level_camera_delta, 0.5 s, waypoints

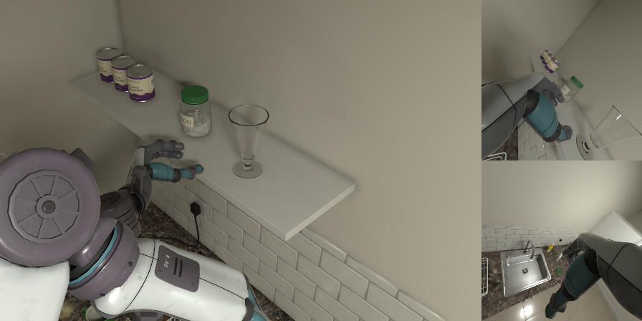R -37 462 285, 0 100 0, 100 0 -2, 119, tips 21 -14 152, 30 130 154, 6 130 155. L -120 662 886, 78 24 57, 58 4 -81, 62, tips 22 -17 153, 30 -99 154, 6 -100 154. Camera 2274, 0 60 80, 100 -1 0

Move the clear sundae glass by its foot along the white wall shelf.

R501501500500500500500 L539503494500505500499t500500500i500501500m500500500
